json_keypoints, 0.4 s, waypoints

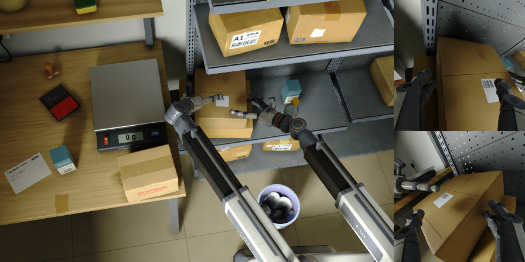R 754 211 192, 62 72 -30, 64 -69 -35, 116, tips 0 -75 146, 12 63 151, -12 53 152. L 797 379 202, 66 -43 -61, -29 -90 32, 113, tips 0 75 146, 12 -60 151, -12 -51 153. Camera -76 479 1680, 43 -4 -90, -5 -100 2
{"right": {"points": [679.2, 123.9, 228.2, 710.5, 257.6, 215.9, 796.9, 164.1, 168.9], "thumb": [0.0, -75.0, 145.5], "index": [11.5, 62.6, 150.6], "middle": [-11.5, 53.0, 152.1]}, "left": {"points": [718.2, 430.4, 275.8, 777.8, 318.5, 223.3, 816.9, 438.8, 180.8], "thumb": [0.0, 75.0, 145.5], "index": [11.5, -60.2, 151.0], "middle": [-11.5, -50.8, 152.7]}}

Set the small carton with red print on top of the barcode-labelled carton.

{"right": {"points": [610.2, 131.8, 305.0, 629.8, 270.1, 289.7, 725.4, 173.3, 236.2], "thumb": [0.0, -74.9, 145.6], "index": [11.5, 73.4, 146.9], "middle": [-11.5, 73.6, 147.0]}, "left": {"points": [649.9, 475.9, 391.3, 711.1, 361.2, 338.1, 741.8, 494.5, 286.7], "thumb": [0.0, 75.2, 145.4], "index": [11.5, -73.6, 146.3], "middle": [-11.5, -74.2, 146.2]}}
